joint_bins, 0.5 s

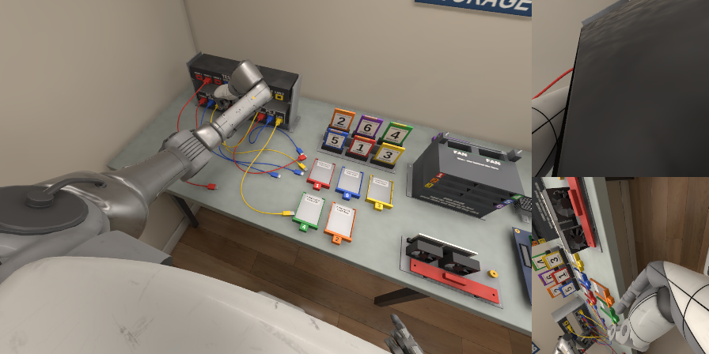R joints -62 17 4 143 95 -39 74, 230 -224 89, 62 71 32, 49 -4 -87, 9, tips 16 33 135, 16 68 135, 7 47 80, -11 44 71. L joints 45 25 -21 56 -3 -94 107, 761 447 53, 17 3 -98, 2 -100 -3, 4, tips 16 -37 134, 17 -66 136, 7 -48 67, -11 -46 60. Torso joints 792. Base. Head 22 55. Camera 119 27 636, 53 22 -82, 38 -93 0

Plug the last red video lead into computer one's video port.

127 128 128 128 129 128 127 21 128 128 128 128 128 128 128 128 128 128 128 128 104 137 129 175 129 112 119 0 128 128 128 128 128 128 128 128 128 128 128 128 127 128 128 128 128 128
